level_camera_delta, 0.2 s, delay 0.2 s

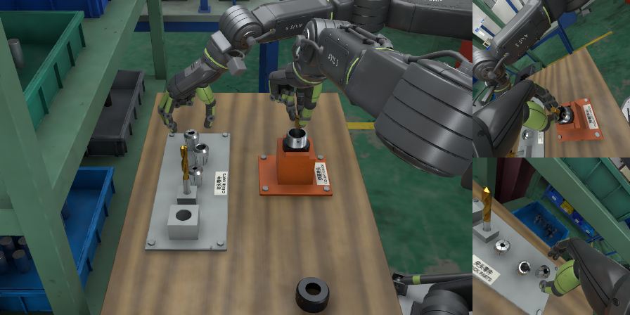R -95 580 853, 0 100 0, -99 0 -12, 54, tips 15 12 124, 24 81 125, 6 81 125, -10 40 66, -21 39 59. L 116 510 773, 1 100 1, 29 0 -96, 9, tips 15 -34 124, 24 -58 126, 7 -57 125, -9 -41 61, -21 -40 56. Base. Camera 655, 0 62 79, 100 0 0

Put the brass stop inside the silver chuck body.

R500500500t500500500i500500500m500500500r499500500l500500500 L499503500503500500491t500497500i500501499m499502500r500500500l500500500 B500500500
